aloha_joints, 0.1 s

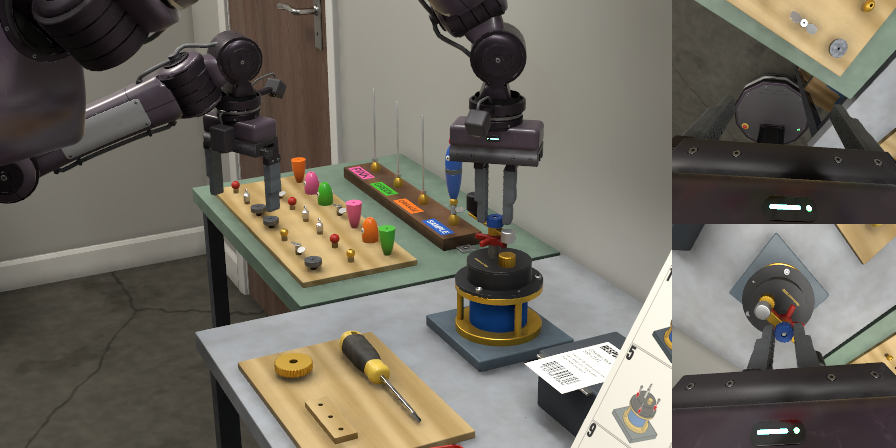R joints -48 134 14 87 -47 29 100, 501 -448 176, 0 0 -100, -40 92 0, 21. L joints 19 -8 -39 95 14 -115 27, 442 -40 132, 0 0 -100, 0 -100 0, 110. Torso joints 785. Base. Camera -628 -1207 693, 69 63 -36, 67 -75 -4
[0.324, -0.134, -0.688, 1.666, 0.246, -2.011, 0.468, 1.00, -0.844, 2.337, 0.239, 1.525, -0.827, 0.509, 1.743, 0.19, 0.785, 0.000, 0.000, 0.000]

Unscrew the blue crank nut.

[0.324, -0.134, -0.687, 1.666, 0.246, -2.010, 0.467, 1.00, -0.821, 2.393, 0.158, 1.541, -0.733, 0.547, 1.296, 0.00, 0.785, 0.000, 0.000, 0.000]
